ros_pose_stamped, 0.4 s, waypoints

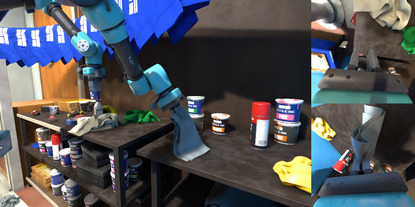R 775 29 856, 45 -30 -84, -43 75 -50, 4. L 469 346 962, -1 0 -100, 85 53 -1, 22. Camera 437 -517 999, 38 91 -14, 92 -39 -2
right_pose: {position: {x: 0.7751, y: 0.0287, z: 0.8556}, orientation: {x: -0.278, y: 0.919, z: -0.217, w: 0.178}}
right_gripper: {position: 0.0035}
left_pose: {position: {x: 0.4687, y: 0.3463, z: 0.9621}, orientation: {x: -0.484, y: -0.875, z: 0.006, w: 0.005}}
left_gripper: {position: 0.0220}

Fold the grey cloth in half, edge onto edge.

right_pose: {position: {x: 0.8122, y: -0.0323, z: 0.9022}, orientation: {x: -0.287, y: 0.929, z: -0.116, w: 0.205}}
right_gripper: {position: 0.0000}
